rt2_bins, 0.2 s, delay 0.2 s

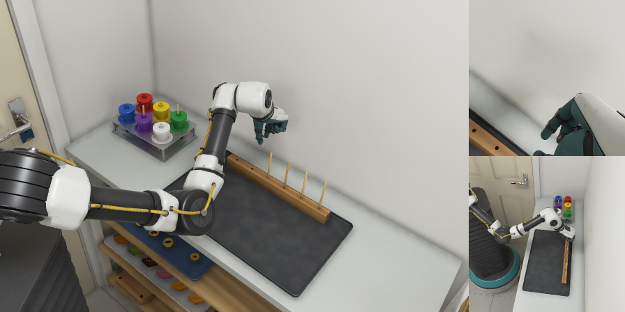R 533 -547 1038, 0 1 -100, 89 -45 -1, 7, tips 15 31 124, 16 62 125, 6 44 74, -10 40 66, -22 39 59. Base. Camera -409 -551 1815, 74 6 -67, 13 -99 5

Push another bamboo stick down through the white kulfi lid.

0 126 124 122 128 129 125 236 128 128 128 128 128 128 128 128 128 128 128 128 128 128 128 128 128 128
